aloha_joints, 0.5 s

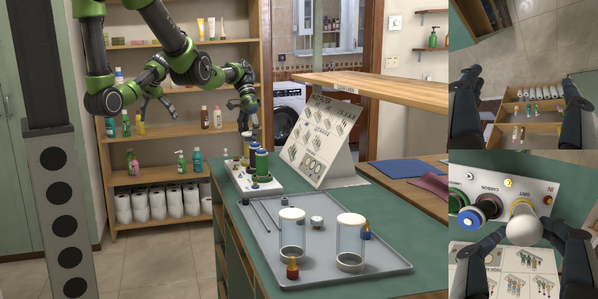R joints -36 38 52 -30 -113 -56, 566 74 1009, 0 5 -100, 7 100 5, 51, tips 0 -33 145, 12 34 147, -12 35 146. L joints 32 -6 120 -41 -113 -83, 344 462 1051, 17 10 -98, -78 62 -7, 126, tips 0 75 145, 12 -74 147, -12 -74 147. Torso joints 806. Base. Camera -162 -1171 1345, 43 86 -26, 89 -46 -5
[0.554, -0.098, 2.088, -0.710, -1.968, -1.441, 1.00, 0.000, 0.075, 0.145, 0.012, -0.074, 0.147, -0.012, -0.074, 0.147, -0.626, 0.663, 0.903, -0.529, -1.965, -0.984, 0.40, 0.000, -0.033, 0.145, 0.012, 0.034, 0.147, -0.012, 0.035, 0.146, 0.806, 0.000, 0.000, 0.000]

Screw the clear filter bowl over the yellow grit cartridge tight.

[0.555, -0.099, 2.089, -0.710, -1.968, -1.442, 1.00, 0.000, 0.075, 0.145, 0.012, -0.074, 0.147, -0.012, -0.074, 0.147, -0.647, 0.571, 1.063, -0.643, -1.758, -1.440, 0.46, 0.000, -0.037, 0.145, 0.012, 0.037, 0.147, -0.012, 0.038, 0.146, 0.806, 0.000, 0.000, 0.000]
